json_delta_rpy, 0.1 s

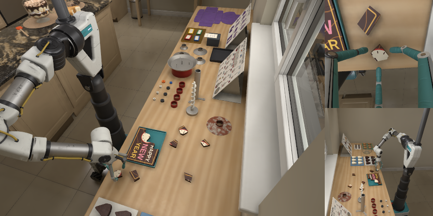R 284 -386 37, 0 0 -100, -56 -83 0, 63, tips 0 -38 199, 33 19 199, -33 19 200. Base. Camera 704 -763 1002, -25 65 -72, 95 31 -5

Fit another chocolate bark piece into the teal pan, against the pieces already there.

{"arm": {"position": {"x": 0.0, "y": -0.2, "z": -1.3}, "grip": 0.34, "thumb": {"thumb_x": 0.0, "thumb_y": 3.3, "thumb_z": 0.0}, "index": {"index_x": -2.3, "index_y": -1.1, "index_z": -0.1}, "middle": {"middle_x": 2.4, "middle_y": -0.6, "middle_z": 0.0}}}
